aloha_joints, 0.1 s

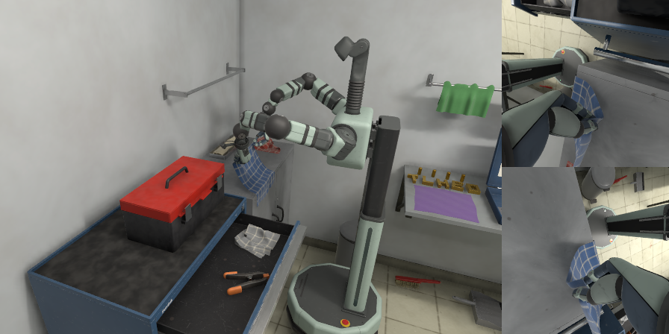R joints 120 26 62 100 51 -21 153, 528 -66 1056, 67 39 -64, -69 -1 -73, 0, tips 13 32 105, 18 41 105, 3 38 106, -11 39 102. L joints 120 43 60 99 54 -27 132, 534 168 1056, 63 -49 -60, 68 -2 73, 0, tips 13 -32 105, 18 -42 106, 3 -39 106, -10 -38 103. Torso joints 797. Base. Camera -22 1515 1734, 30 -85 -44, -94 -35 2
[2.096, 0.751, 1.049, 1.732, 0.949, -0.473, 2.298, 0.00, 0.013, -0.032, 0.105, 0.018, -0.042, 0.106, 0.003, -0.039, 0.106, -0.010, -0.038, 0.103, 2.093, 0.455, 1.091, 1.748, 0.898, -0.373, 2.676, 0.00, 0.013, 0.032, 0.105, 0.018, 0.041, 0.105, 0.003, 0.038, 0.106, -0.011, 0.039, 0.102, 0.797, 0.000, 0.000, 0.000]

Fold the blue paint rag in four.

[2.051, 0.704, 1.030, 1.642, 0.929, -0.499, 2.262, 0.00, 0.014, -0.046, 0.101, 0.017, -0.034, 0.102, 0.003, -0.034, 0.104, -0.010, -0.038, 0.102, 2.051, 0.418, 1.068, 1.657, 0.884, -0.395, 2.649, 0.00, 0.014, 0.047, 0.100, 0.017, 0.033, 0.102, 0.004, 0.034, 0.103, -0.011, 0.039, 0.102, 0.797, 0.000, 0.000, 0.000]
